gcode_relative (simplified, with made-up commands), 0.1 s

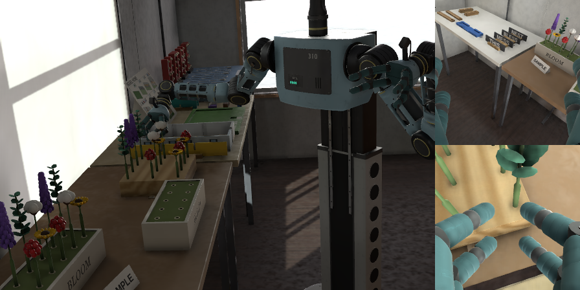R 317 -628 135, 69 32 -64, 42 -91 0, 22, tips 19 -19 131, 19 19 131, -19 19 131, -19 -19 131. L 375 427 437, 96 -14 -23, -11 -99 13, 112, tips 19 66 131, 19 -66 131, -19 -66 131, -19 66 131. Base. Camera 1567 1211 752, -63 -72 -29, -74 67 -8

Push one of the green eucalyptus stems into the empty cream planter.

T1 G91 G1 X5.9 Y-0.2 Z-7.9 A-0.1 B0.2 C0.2 S22.1
T2 G91 G1 X0.3 Y-0.3 Z0.0
